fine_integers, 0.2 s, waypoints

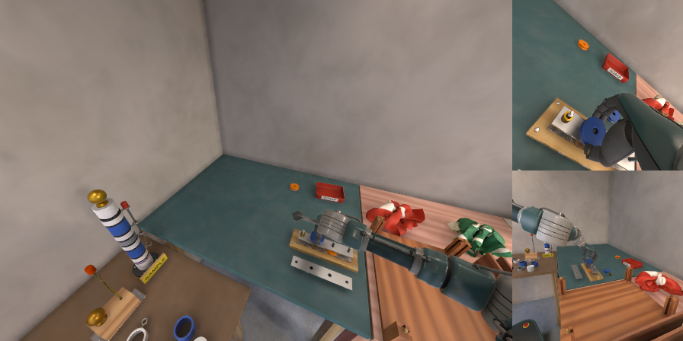R 543 -254 858, -1 1 -100, 91 -42 -1, 44, tips 15 17 124, 24 76 125, 6 76 125, -10 40 59, -21 41 53. Base. Camera 142 -6 1453, 82 -1 -57, -2 -100 0
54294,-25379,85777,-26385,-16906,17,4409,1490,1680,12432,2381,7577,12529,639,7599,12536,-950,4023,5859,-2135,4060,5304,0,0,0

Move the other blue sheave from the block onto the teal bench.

54436,-25384,87782,-26389,-16901,19,2920,1605,3399,12137,2266,6624,12442,629,6743,12338,-1001,4073,5688,-2126,4143,5157,-6,-6,-1
